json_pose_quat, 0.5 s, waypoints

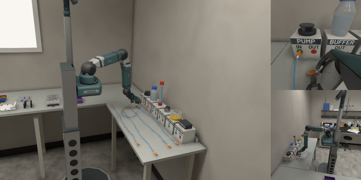R 556 247 48, 9 59 -80, 93 -34 -14, 15, tips 17 25 106, 18 66 107, 6 43 74. Camera -189 -1581 897, 35 87 -34, 93 -36 4
{"arm": {"position": [0.556, 0.247, 0.048], "rotation": [0.230, -0.790, -0.527, -0.212], "gripper": 0.015, "thumb": [0.017, 0.025, 0.106], "index": [0.018, 0.066, 0.107], "middle": [0.006, 0.043, 0.074]}}

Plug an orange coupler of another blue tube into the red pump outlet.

{"arm": {"position": [0.570, 0.230, 0.030], "rotation": [0.175, -0.764, -0.579, -0.224], "thumb": [0.017, 0.026, 0.107], "index": [0.017, 0.068, 0.108], "middle": [0.006, 0.043, 0.075]}}
